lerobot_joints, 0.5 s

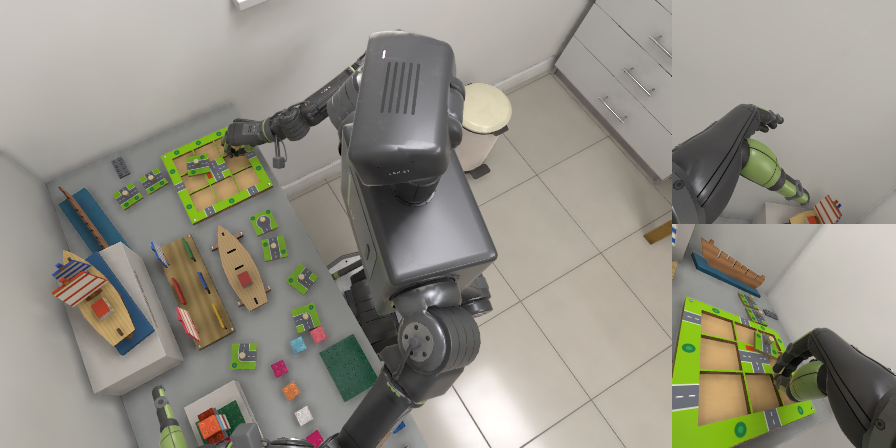R joints -52 46 14 126 -21 -36 74, 320 -426 63, 37 -16 -91, 87 -27 40, 0, tips 15 40 124, 23 54 125, 6 51 125, -10 40 63, -21 39 58. L joints 40 27 13 133 45 -85 75, 485 230 512, 59 -76 -28, -81 -53 -26, 96, tips 15 12 123, 21 -106 124, 4 -106 125, -13 -107 122, -28 -104 102. Torso joints 465. Base. Camera 217 274 1136, -10 -37 -93, -97 25 0
{"right_j1.pos": -51.8, "right_j2.pos": 46.1, "right_j3.pos": 14.4, "right_j4.pos": 126.3, "right_j5.pos": -21.2, "right_j6.pos": -36.4, "right_j7.pos": 74.1, "right_grip.pos": 0, "right_thumb_x.pos": 15.0, "right_thumb_y.pos": 39.9, "right_thumb_z.pos": 123.7, "right_index_x.pos": 23.5, "right_index_y.pos": 54.1, "right_index_z.pos": 124.9, "right_middle_x.pos": 6.4, "right_middle_y.pos": 51.3, "right_middle_z.pos": 124.8, "right_ring_x.pos": -10.3, "right_ring_y.pos": 40.2, "right_ring_z.pos": 63.3, "right_little_x.pos": -21.3, "right_little_y.pos": 38.6, "right_little_z.pos": 57.6, "left_j1.pos": 39.7, "left_j2.pos": 27.5, "left_j3.pos": 12.6, "left_j4.pos": 132.7, "left_j5.pos": 44.6, "left_j6.pos": -84.5, "left_j7.pos": 75.2, "left_grip.pos": 100, "left_thumb_x.pos": 15.0, "left_thumb_y.pos": 12.0, "left_thumb_z.pos": 123.1, "left_index_x.pos": 21.1, "left_index_y.pos": -105.6, "left_index_z.pos": 124.2, "left_middle_x.pos": 4.0, "left_middle_y.pos": -106.2, "left_middle_z.pos": 125.3, "left_ring_x.pos": -12.6, "left_ring_y.pos": -106.9, "left_ring_z.pos": 121.5, "left_little_x.pos": -28.2, "left_little_y.pos": -104.4, "left_little_z.pos": 102.2, "t1.pos": 464.8, "forward.pos": 0.0, "left.pos": 0.0, "turn_left.pos": 0.0}

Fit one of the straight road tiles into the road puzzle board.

{"right_j1.pos": -47.7, "right_j2.pos": 48.7, "right_j3.pos": 12.7, "right_j4.pos": 126.3, "right_j5.pos": -17.2, "right_j6.pos": -41.2, "right_j7.pos": 73.4, "right_grip.pos": 30, "right_thumb_x.pos": 15.2, "right_thumb_y.pos": 24.7, "right_thumb_z.pos": 123.7, "right_index_x.pos": 23.7, "right_index_y.pos": 70.7, "right_index_z.pos": 126.0, "right_middle_x.pos": 6.5, "right_middle_y.pos": 68.6, "right_middle_z.pos": 125.0, "right_ring_x.pos": -10.4, "right_ring_y.pos": 40.1, "right_ring_z.pos": 65.7, "right_little_x.pos": -20.9, "right_little_y.pos": 38.6, "right_little_z.pos": 59.8, "left_j1.pos": 39.7, "left_j2.pos": 27.5, "left_j3.pos": 12.6, "left_j4.pos": 132.7, "left_j5.pos": 44.6, "left_j6.pos": -84.5, "left_j7.pos": 75.2, "left_grip.pos": 100, "left_thumb_x.pos": 15.0, "left_thumb_y.pos": 11.9, "left_thumb_z.pos": 123.1, "left_index_x.pos": 21.1, "left_index_y.pos": -105.6, "left_index_z.pos": 124.2, "left_middle_x.pos": 4.0, "left_middle_y.pos": -106.2, "left_middle_z.pos": 125.3, "left_ring_x.pos": -12.6, "left_ring_y.pos": -106.9, "left_ring_z.pos": 121.5, "left_little_x.pos": -28.2, "left_little_y.pos": -104.4, "left_little_z.pos": 102.2, "t1.pos": 464.9, "forward.pos": 0.0, "left.pos": 0.0, "turn_left.pos": 0.0}
